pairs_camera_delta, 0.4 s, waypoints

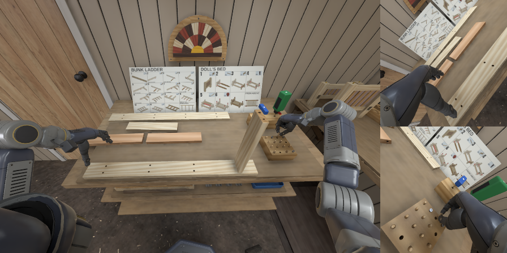R 454 31 691, 0 72 69, -37 -64 67, 0, tips 15 41 124, 16 60 125, 6 44 65, -10 42 58, -21 41 53. L -355 95 538, -1 72 69, -32 66 -68, 96, tips 15 9 124, 21 -103 125, 4 -102 126, -12 -103 121, -28 -102 103. Base. Head 10 44. Camera 1419, 0 -72 -69

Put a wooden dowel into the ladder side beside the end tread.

R: position x=-73 y=-61 z=-113 rotation rx=+10.0 ry=-3.3 rz=+13.0 thumb thumb_x=+1 thumb_y=+4 thumb_z=-1 index index_x=+1 index_y=-4 index_z=-1 middle middle_x=+0 middle_y=+0 middle_z=+2 ring ring_x=+0 ring_y=-1 ring_z=+3 little little_x=+0 little_y=-1 little_z=+2 | L: position x=+0 y=+0 z=+0 thumb thumb_x=+0 thumb_y=+0 thumb_z=+0 index index_x=+0 index_y=+1 index_z=+0 middle middle_x=+0 middle_y=+0 middle_z=+0 ring ring_x=+0 ring_y=+0 ring_z=+0 little little_x=+0 little_y=+0 little_z=+0 | base forward=+0 left=+0 turn_left=+0.0
